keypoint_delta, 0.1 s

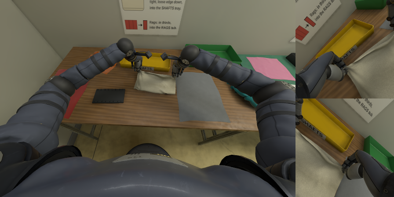R 163 453 451, -2 99 -10, 10 11 99, 0, tips 15 48 121, 18 60 126, 3 55 125, -13 51 122, -27 52 109. L -58 452 493, -2 99 -10, -27 -11 -96, 0, tips 17 -48 120, 17 -60 126, 4 -53 123, -13 -50 122, -28 -52 110. Base. Head 3 58. Camera 1351, 0 85 53, 100 0 0

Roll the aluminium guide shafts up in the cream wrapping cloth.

R500503502502501507502500507t504522489i502479492m501492496r500500500l500500500 L500503504502501505502500505t502481490i503522491m501505497r500500500l500500500 B500500500
